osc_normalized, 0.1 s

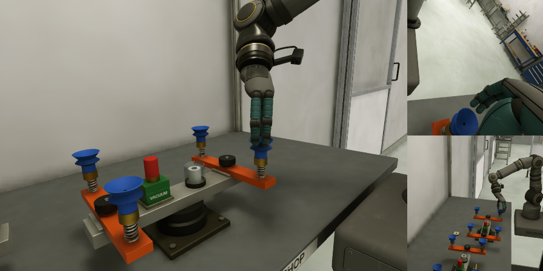R 288 199 153, 0 0 -100, -60 80 0, 46, tips 13 10 104, 18 69 106, 3 69 106. Base. Camera 58 506 247, 76 -61 -23, -63 -77 -6

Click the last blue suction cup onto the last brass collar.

[0.002, -0.002, -0.005, 0.000, 0.000, 0.000, -0.14, 0.000, 0.000, 0.000, 0.000, 0.000, 0.000, 0.000, 0.000, 0.000, 0.000, 0.000, 0.000]
